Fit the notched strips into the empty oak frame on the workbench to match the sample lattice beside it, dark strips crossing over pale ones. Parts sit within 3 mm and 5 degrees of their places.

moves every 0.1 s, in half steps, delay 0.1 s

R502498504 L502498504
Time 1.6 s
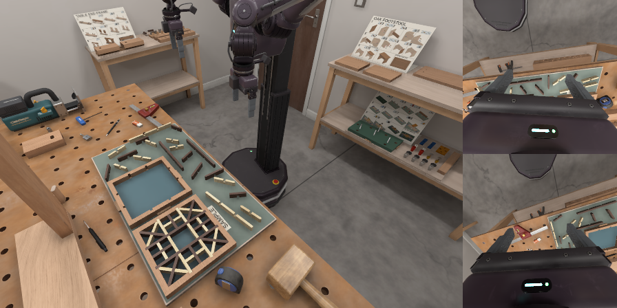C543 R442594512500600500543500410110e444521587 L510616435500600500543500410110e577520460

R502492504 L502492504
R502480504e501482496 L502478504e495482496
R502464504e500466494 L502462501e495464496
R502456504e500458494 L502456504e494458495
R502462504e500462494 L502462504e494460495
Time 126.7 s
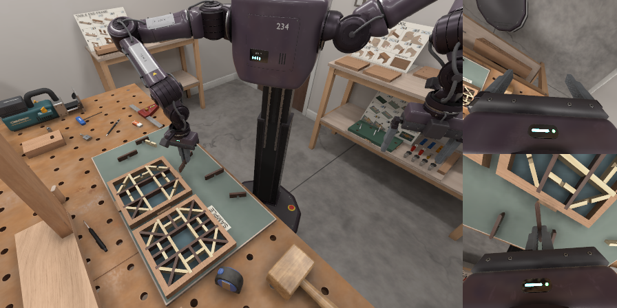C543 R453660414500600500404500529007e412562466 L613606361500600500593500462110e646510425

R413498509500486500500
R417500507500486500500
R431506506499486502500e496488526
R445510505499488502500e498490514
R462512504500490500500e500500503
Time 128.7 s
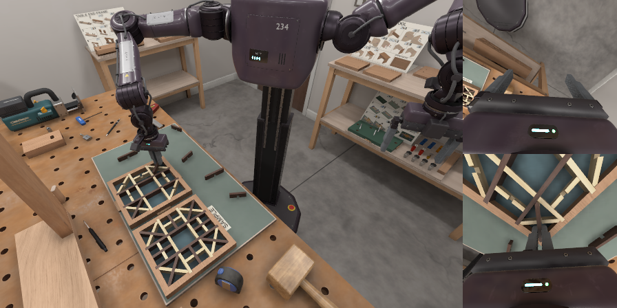C543 R427665416502600500401502512007e410560479 L613606361500600500593500462110e646510425

R500504503
R499510502
R499514502
R502514501
R502512501
R500508503
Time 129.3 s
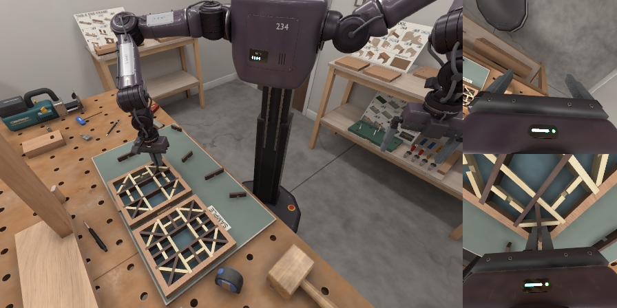C543 R427668416502600500401502512007e410561478 L613606361500600500593500462110e646510425

hold
hold
hold
R500504503500500500510
R500504503500500500505
hold
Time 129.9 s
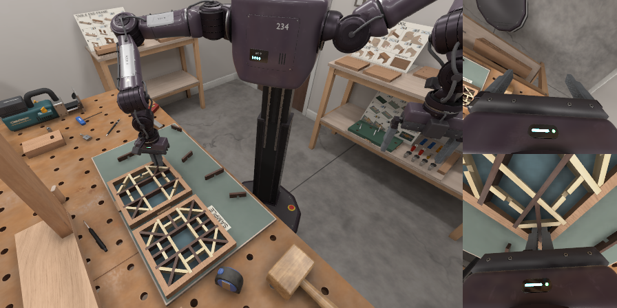C543 R427669416502600500401502512007e410561478 L613606362500600500593500462110e646510424

hold
R500498503
R502486501
R499474504498502499500
R491472516500512500500
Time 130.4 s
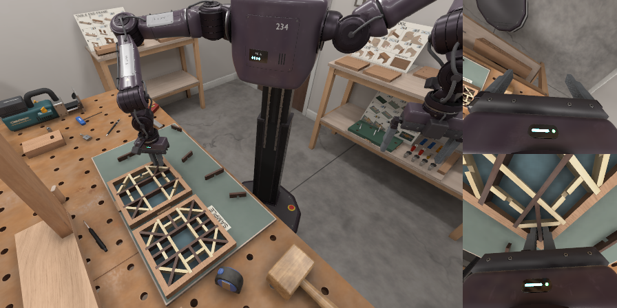C543 R427667416502600500401502512012e410561478 L613606361500600500593500462110e646510425

R481476528499522502508
R466482545499528502500
R454488558500532500500
R449494567502532501500
R447500573502532501500
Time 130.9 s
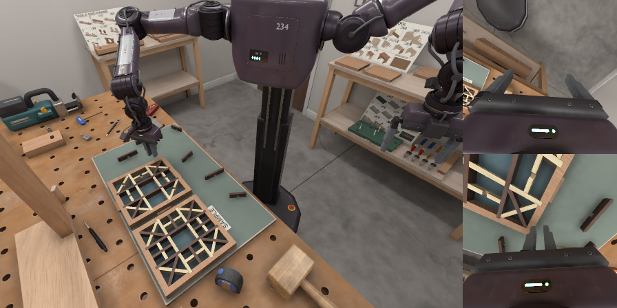C543 R418662427502600499406502535020e410559491 L613606362500600500593500462110e646510425

R446500575500534500500
R444500573500534500500
R445500572502534501500
R449500567502532501500
R457504558502532501500
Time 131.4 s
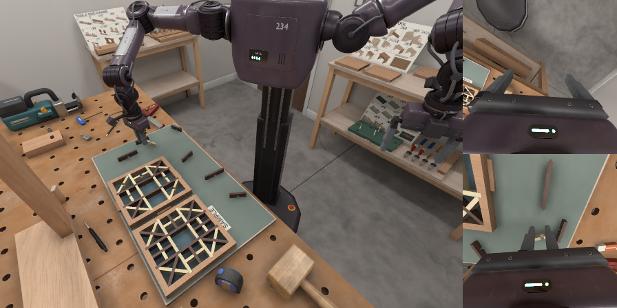C543 R403663446501600499422501563020e414558509 L613606362500600500593500462110e646510424

R468510546502532501500
R478512531502526501500
R486512519500518500500
R494506510
hold
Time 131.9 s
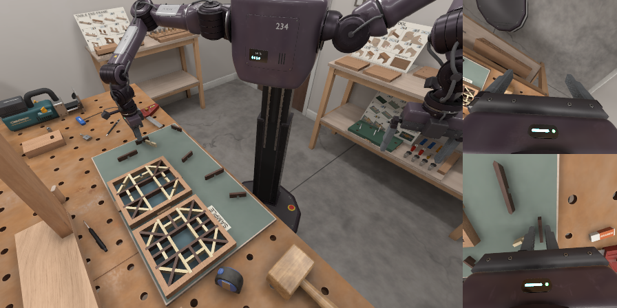C543 R396666456500600500439500579020e417558515 L613606362500600500593500462110e646510424

hold
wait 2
R503498500
R504498498
hold
hold
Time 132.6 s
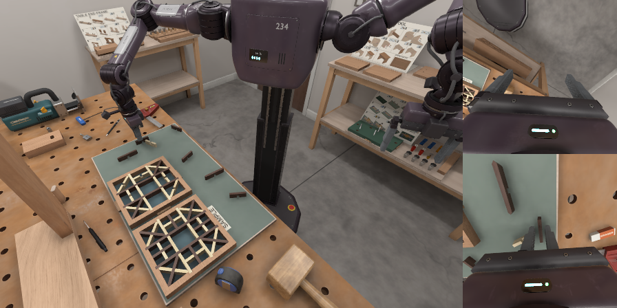C543 R396666455500600500439500579020e417558515 L613606362500600500593500462110e646510424

hold
R502508501
R500518503
R500520503
R502516501
R502508501
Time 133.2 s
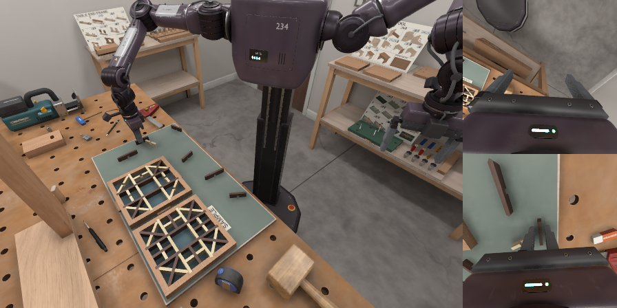C543 R396669455500600500439500579020e416558514 L613606362500600500593500462110e646510424

hold
hold
R502498501500500500480
hold
hold
hold
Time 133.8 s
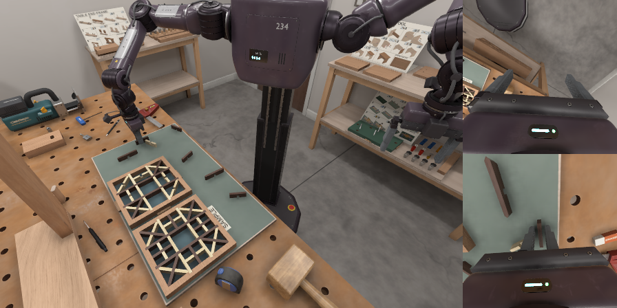C543 R396670455500600500439500579020e416558513 L613606362500600500593500462110e646510424

hold
hold
hold
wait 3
R502488501
R502478501
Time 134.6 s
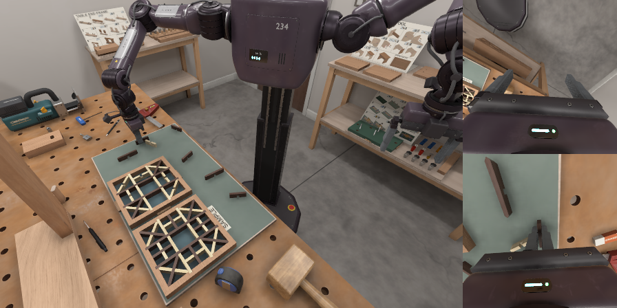C543 R396670455500600500439500579007e416558513 L613606362500600500593500462110e646510424

R502470501
R500468500
R484474494
R471486488
R471498485
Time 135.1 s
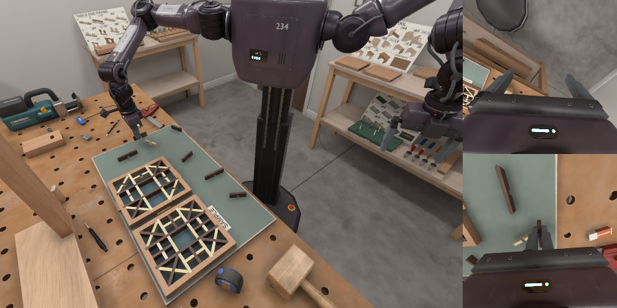C543 R393663454500600500439500579007e416557514 L613606362500600500593500462110e646510424

R477508490
R490522496
R499532502
R500530503
R502522501
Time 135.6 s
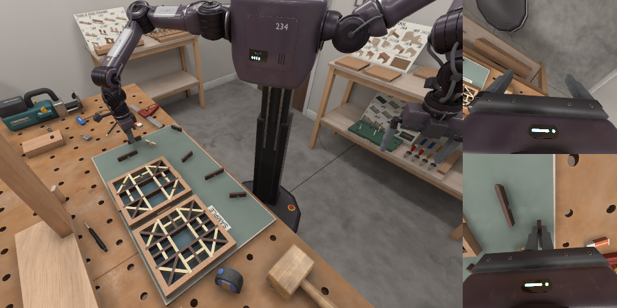C543 R389667452501600500439500579007e414558510 L612606362500600500593500462110e646510424

R502512501
R502506501499500502510
R502506501499500502509
hold
hold
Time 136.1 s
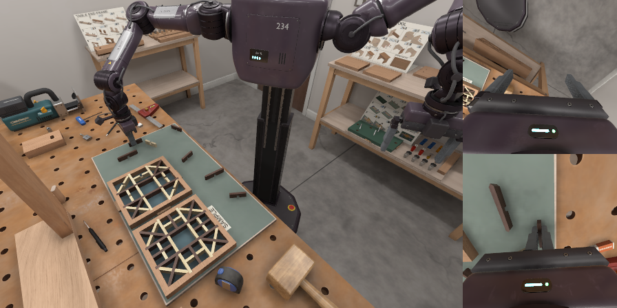C543 R389670452500600500439500579007e414559508 L613606362500600500593500462110e646510424

R502506501500500500500
hold
hold
R503496503
hold
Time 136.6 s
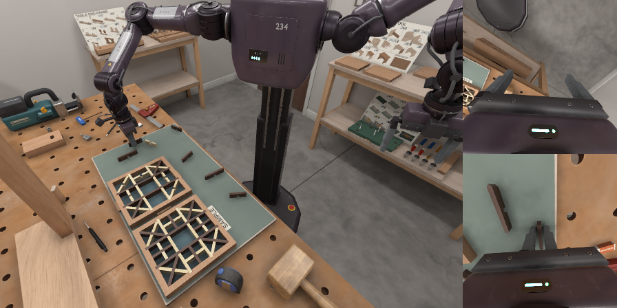C543 R389671452500600500439500579016e414559508 L612606361500600500593500462110e646510424

hold
hold
hold
hold
R502490501
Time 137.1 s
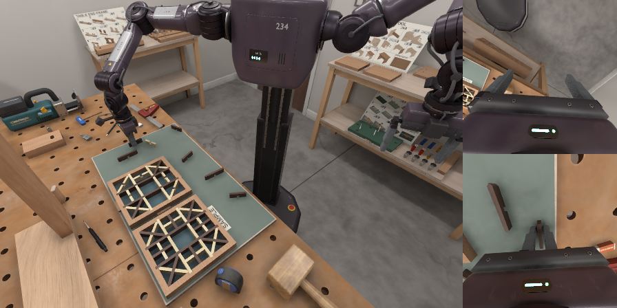C543 R389671452500600500439500579016e414559508 L613606362500600500593500462110e646510424

R502482501
R502476501
R505474504500500500504
R516478512
R527484521
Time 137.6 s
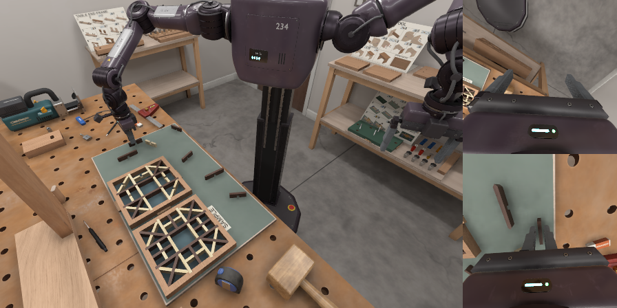C543 R389666452500600500439500579016e415558510 L613606362500600500593500462110e646510424

R527496521
R521504518e507506514 Le500500497
R512504511
hold
hold
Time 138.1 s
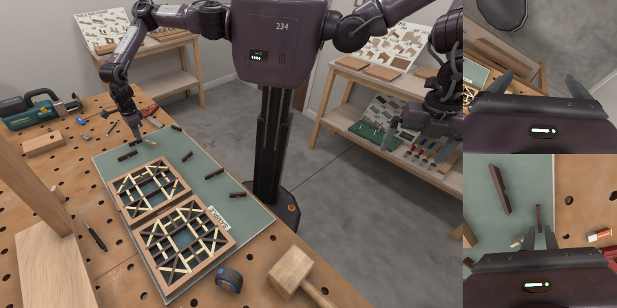C543 R394665456500600500439500579020e417558516 L613606362500600500593500462110e646510424

hold
R502508501
R502518501
R502520501
R502516501
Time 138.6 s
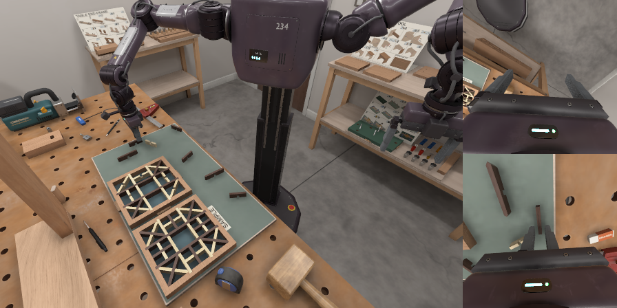C543 R394668456500600500439500579020e416558514 L613606362500600500593500462110e646510424

R502510501
hold
hold
R502498501500500500480
hold
hold
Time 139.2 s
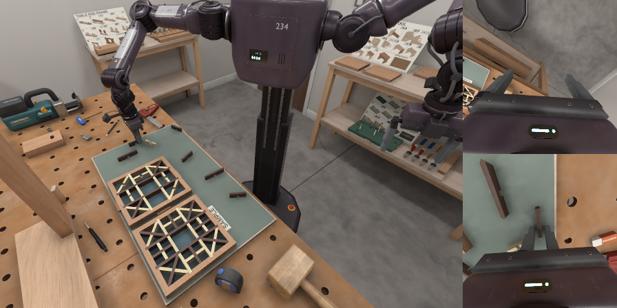C543 R394670457500600500439500579020e416558514 L613606362500600500593500462110e646510424

R502498501
hold
hold
R502496501
R502486501
R502476501
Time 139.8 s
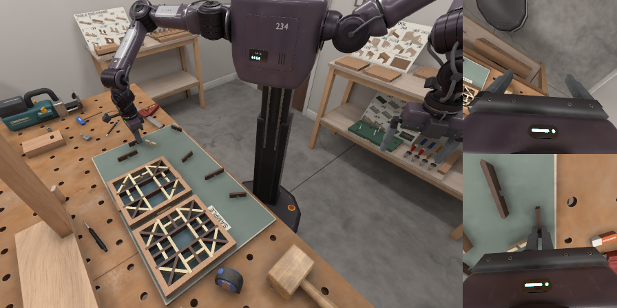C543 R394670456500600500439500579007e416558514 L613606362500600500593500462110e646510424

R502468501
R503464500
R506470484
R510478464
R517486441
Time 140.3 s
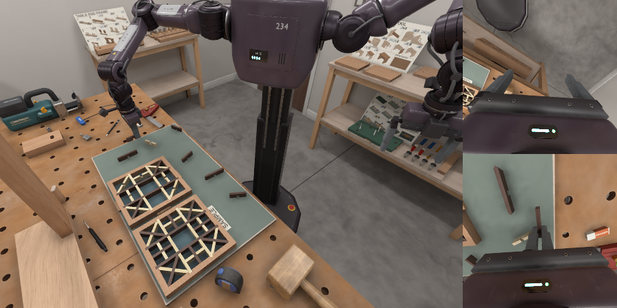C543 R395662455500600500439500579007e417558516 L613606362500600500593500462110e646510424

R522490423
R524496412
R526498406
R526498403
R526498403e486500403
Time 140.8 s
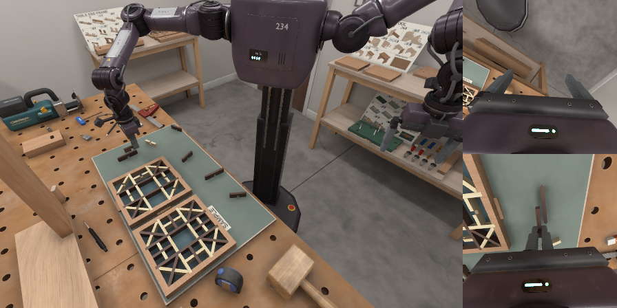C543 R400660433500600500439500579007e411559499 L612606361500600500593500462110e646510424

R527498405e493496401
R526496403
R525498405
R526498403
R526498406
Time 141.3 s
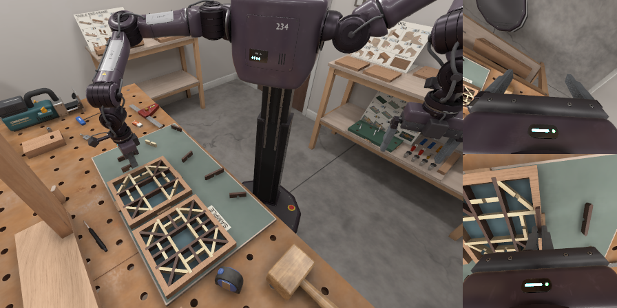C543 R407660406500600500439500579007e410559473 L613606361500600500593500462110e646510425

R524500412499498502500
R520504425
R516508442
R512512462
R506510478
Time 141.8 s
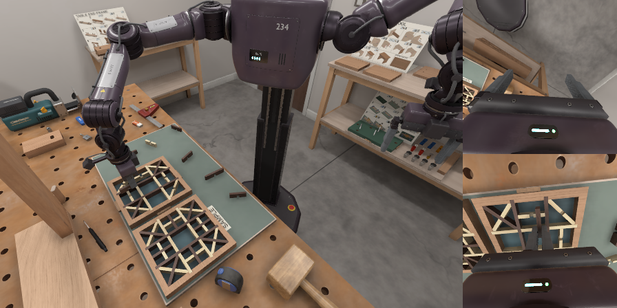C543 R413662383500600500438500579007e417562451 L613606361500600500593500462110e646510425

R502506491
hold
hold
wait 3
R499498504
R498498506
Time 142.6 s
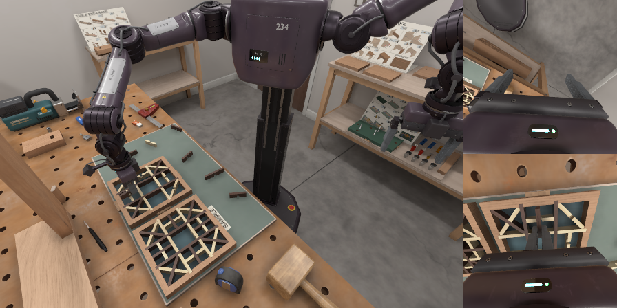C543 R414663380500600500438500578007e419563448 L613606361500600500593500462110e646510425

hold
R500500503
hold
hold
R500500503
R500502503
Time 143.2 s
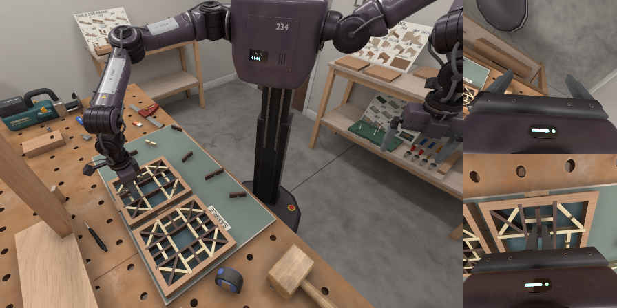C543 R413663380500600500438500578007e419563448 L613606361500600500593500462110e646510425

R500504503
R502506501
R502506501
R500506503
hold
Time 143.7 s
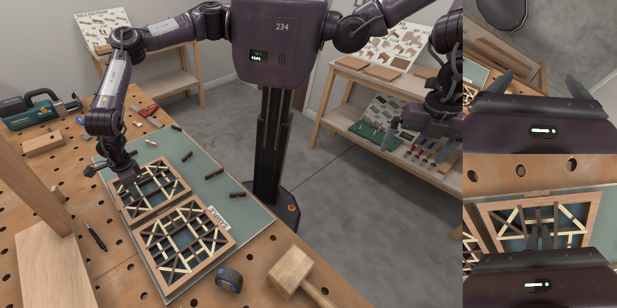C543 R414665380500600500438500578007e419564447 L613606361500600500593500462110e646510425

hold
hold
R499504502
R499510502
R500514503
R500514503
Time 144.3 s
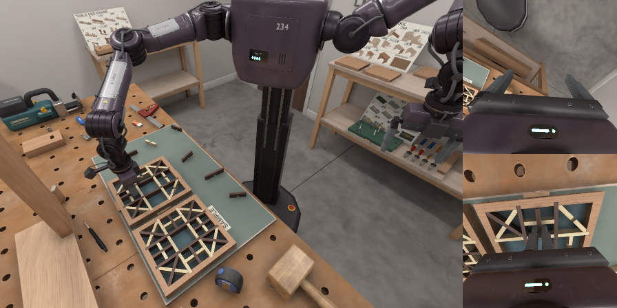C543 R413667380500600500438500578007e419565447 L613606362500600500593500462110e646510425

R500512503
R500508503
R500504503
hold
hold
